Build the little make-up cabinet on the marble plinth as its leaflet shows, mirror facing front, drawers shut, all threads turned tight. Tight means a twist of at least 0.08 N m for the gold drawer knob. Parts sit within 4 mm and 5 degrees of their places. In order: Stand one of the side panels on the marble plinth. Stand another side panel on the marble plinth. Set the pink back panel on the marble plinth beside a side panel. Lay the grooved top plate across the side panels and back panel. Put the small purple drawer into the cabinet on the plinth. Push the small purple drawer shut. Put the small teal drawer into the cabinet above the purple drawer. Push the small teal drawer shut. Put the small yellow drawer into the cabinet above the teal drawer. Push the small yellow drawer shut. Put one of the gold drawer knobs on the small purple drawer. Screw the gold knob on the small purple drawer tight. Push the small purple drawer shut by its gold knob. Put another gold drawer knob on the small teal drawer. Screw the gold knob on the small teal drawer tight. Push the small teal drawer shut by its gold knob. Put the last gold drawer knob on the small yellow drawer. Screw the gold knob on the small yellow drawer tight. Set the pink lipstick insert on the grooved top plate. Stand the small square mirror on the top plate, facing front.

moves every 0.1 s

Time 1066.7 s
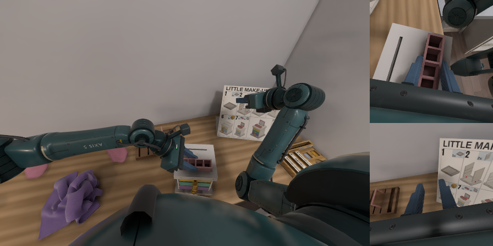C544 R559574361472556578594500534029e556609286 L511602304569573498496501400034e402559282 E485544

hold
hold
hold
L499499500
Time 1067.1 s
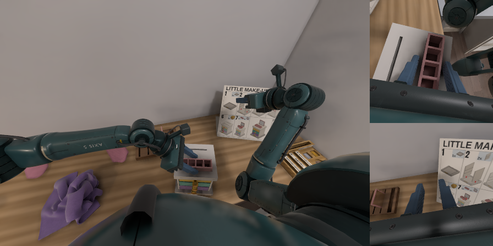C544 R559574361472556578594500534029e556609286 L510603304569573498496501400048e402559282 E485544

L494494501
L487488501
L479479502500499500500
L474474505499496500497
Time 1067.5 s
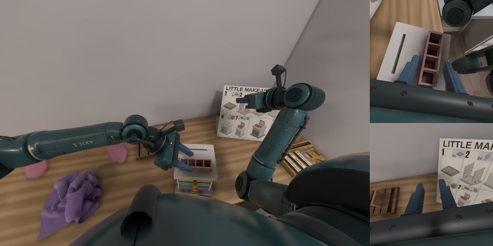C544 R559574361472556578594500534029e556609286 L505597304569573498496501400048e397556280 E485544

L474480517498484501500
L476489531497470502500
L479498538497463503497
L481504538497462503495
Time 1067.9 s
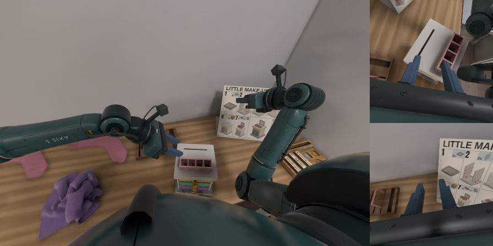C544 R559574361472556578594500534029e556609286 L495592315563575520532498405042e391550276 E485544

L484508534498465502500
L486510529498469502497
L485513529498470502500
L484515530498468502500
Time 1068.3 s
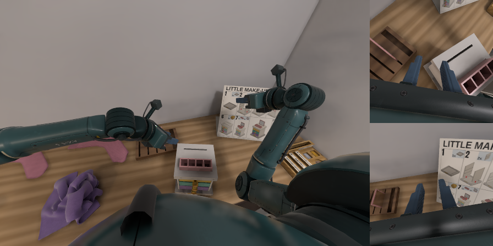C544 R559574361472556578594500534029e556609286 L488596329546577544573496431037e393552278 E485544

L485516528498470502500
L485516526498472502500e516508511
L483521528497469502500e520508513
L481527531497464503497
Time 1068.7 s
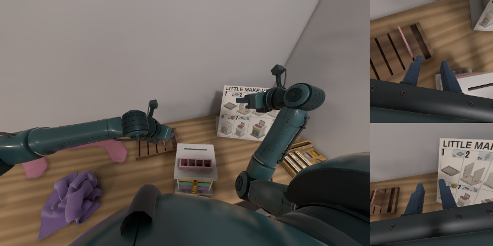C544 R559574361472556578594500534029e556609286 L481603341521580556595497470037e400556282 E485544

L481531531497463503500
L482531528498466502500
L485525521498473502500
L490517514499481501500
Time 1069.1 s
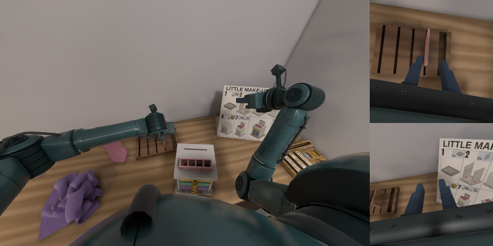C544 R559574361472556578594500534029e556609286 L473616352491583555598499518034e413563287 E485544

L496508507500491501500
L499503502
L499500500500500500500
L500500500
